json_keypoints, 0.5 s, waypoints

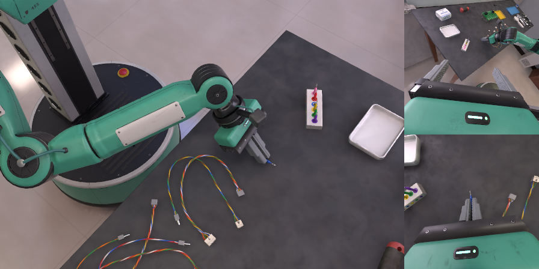R 722 2 16, 58 7 -82, 11 -99 0, 5. L 569 391 271, 43 -66 -62, -71 -67 23, 110. Camera 934 -374 853, -36 35 -87, 77 64 -6
{"right": {"points": [652.7, -5.6, 113.4, 720.4, 14.5, 15.6, 723.1, -10.0, 15.6]}, "left": {"points": [518.1, 470.2, 344.7, 523.2, 347.4, 285.4, 615.2, 434.3, 255.7]}}

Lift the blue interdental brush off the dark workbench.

{"right": {"points": [623.6, 20.6, 132.8, 688.5, 9.5, 31.9, 682.1, -9.4, 31.9]}, "left": {"points": [518.2, 470.3, 344.5, 523.3, 347.5, 285.2, 615.3, 434.5, 255.6]}}
